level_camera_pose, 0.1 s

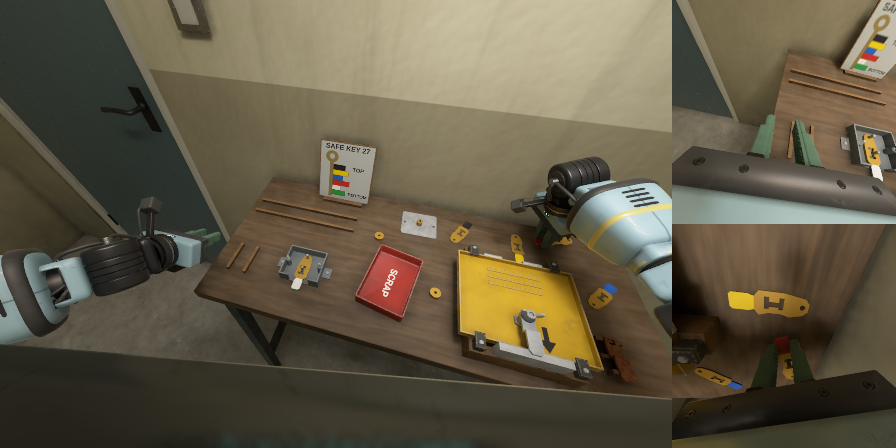R 528 535 419, 26 97 2, -7 0 100, 19. L -290 472 379, 21 60 77, 97 1 -26, 26. Base. Camera 1421, 0 75 66, 100 0 0
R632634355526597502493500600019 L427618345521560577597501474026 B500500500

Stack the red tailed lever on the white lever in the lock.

R632631355526597502493500600000
